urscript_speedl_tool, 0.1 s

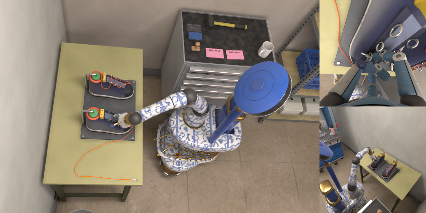R 61 1840 781, -31 91 29, 8 -28 96, 13, tips 0 28 100, 8 1 135, -8 1 135. Base. Camera 1962, 15 89 44, 99 -17 0

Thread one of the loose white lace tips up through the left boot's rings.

speedl(in_tool([0.000, 0.000, 0.000, 0.03, 0.01, 0.00]), a=5)
rq_move(255)
set_thumb([0.000, 0.000, 0.000])
set_index([0.000, 0.000, 0.000])
set_middle([0.000, 0.000, 0.000])
set_base([0.000, 0.000, 0.00])
